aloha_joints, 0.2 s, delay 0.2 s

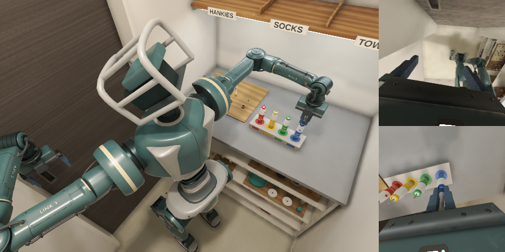R joints 107 84 74 98 -92 -89 -98, -239 -547 168, -1 0 -100, -99 -11 1, 12. L joints 24 103 -13 123 -74 93 -151, 312 403 250, 0 0 -100, 0 -100 0, 110. Torso joints 395. Base. Camera -375 241 943, 51 -40 -76, -69 -72 -9
[0.424, 1.798, -0.233, 2.150, -1.288, 1.620, -2.628, 1.00, 1.861, 1.459, 1.295, 1.715, -1.601, -1.545, -1.716, 0.11, 0.395, 0.000, 0.000, 0.000]

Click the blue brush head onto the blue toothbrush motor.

[0.422, 1.798, -0.222, 2.155, -1.285, 1.626, -2.620, 1.00, 1.883, 1.465, 1.327, 1.705, -1.597, -1.499, -1.709, 0.00, 0.394, 0.000, 0.000, 0.000]
